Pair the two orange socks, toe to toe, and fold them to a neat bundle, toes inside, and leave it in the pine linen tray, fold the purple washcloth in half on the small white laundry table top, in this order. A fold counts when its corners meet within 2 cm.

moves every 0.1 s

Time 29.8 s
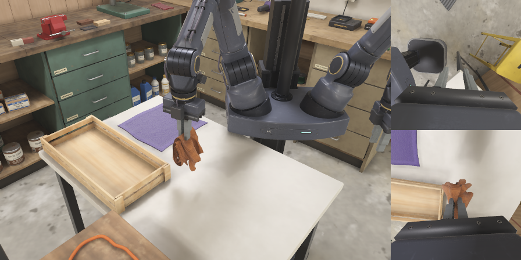C534 R489635437500600500587500451008e514540503 L640648445500600501498501400035e671542499

R448496502500511500500
R450497502500510500500
R453499502500508500500
R455504501499507499500
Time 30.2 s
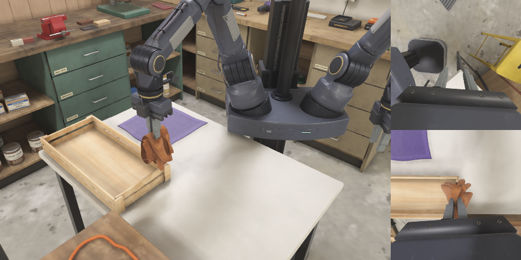C534 R468635438501600500580499440008e510544497 L640648445500600501498501400035e671542499

R457510500497506498500
R458518499496506496500
R461523499495505495500
R463526502493504493500
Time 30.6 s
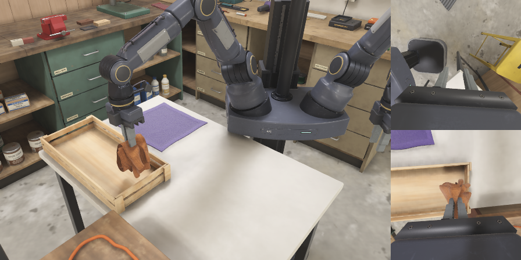C534 R450644437508600494575490434008e501552489 L640648445500600501498501400035e671542499

R466525506492503492500
R470523514492502492500
R472521521491501491500
R473519525490500490500
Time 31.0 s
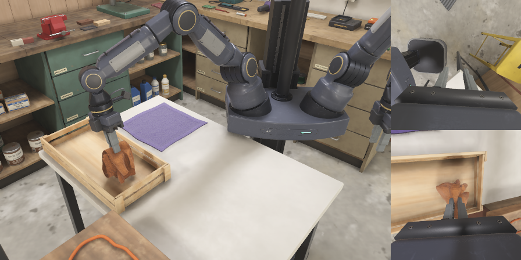C534 R437654444520596482571473435007e488562489 L640648445500600501498501400035e671542499

R472521528490500489500
R473526528491501490500
R474530526491501491500
R477529523493500493500
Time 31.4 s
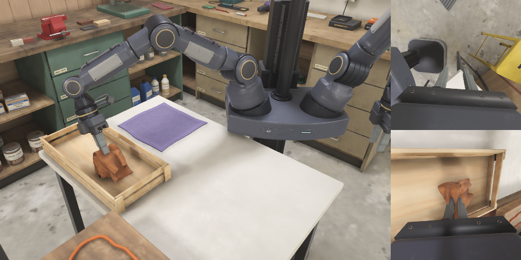C534 R425666455534589469565454440007e473576494 L640648445500600501498501400035e671542499

R482525519495500495527
R489516512497500497500
R495509506
R499503502
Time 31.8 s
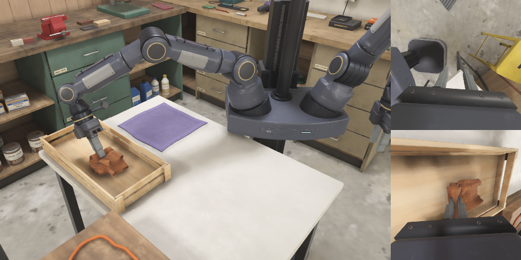C534 R420672459537586466564450442007e467587497 L640648445500600501498501400035e671542499

hold
hold
hold
hold
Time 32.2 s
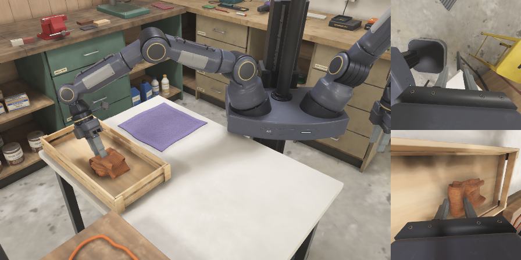C534 R420672459537586466564450442034e466587497 L640648445500600501498501400035e671542499

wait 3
R502498500
R502497500
hold
hold
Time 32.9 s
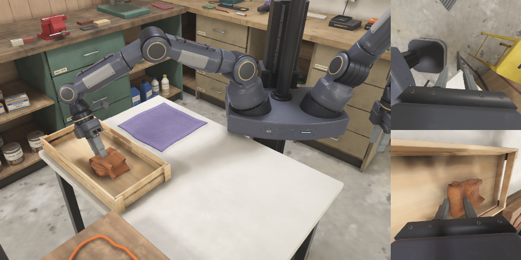C534 R421672459537586466564450442034e467586497 L640648445500600501498501400035e671542499

hold
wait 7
R500485504503500503500e508487495 L487501503500501500500
R499470507506501506500 L473502506
R498461508508502508500 L465503508500501500500
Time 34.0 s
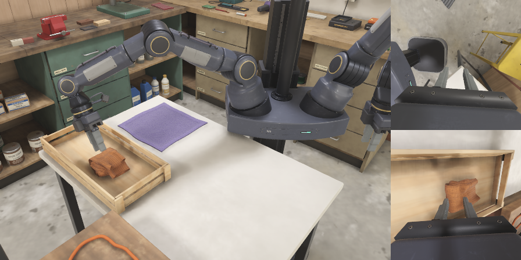C534 R420664461532590471566457438034e470581496 L633649446500600501497501400035e670542496

R498462510508502508500 L462504508
R499467509508502507500 L458504509500501500500
R502477507507502506500 L455504510500502500500e486505477
R506488505506503505500 L453504510
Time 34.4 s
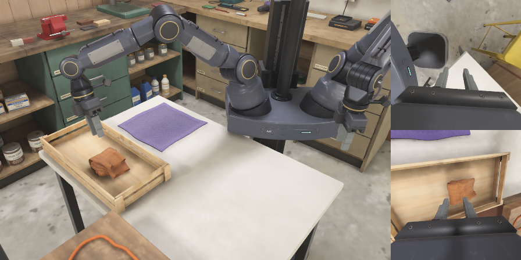C534 R420652464521596480567471432034e477569496 L614651450501600501495501400035e664544488

R510496504505504504500 L454504510500501501500
R517499503505506503500 L452504510499501501500
R524500503505508502500 L453504510499501501500
R531500502505509502500 L454504510500502501500
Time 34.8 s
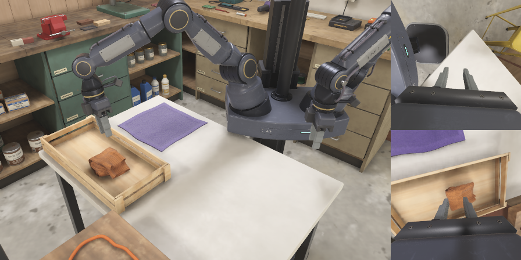C534 R428652465516598486561479424034e484562495 L593653454500600500493500400035e653546478

R536500502505510502500 L455504509
R540500502505511502500 L458503509500501500500
R544501502505512502500 L459503509
R547501501504513502500 L464503508499501501500
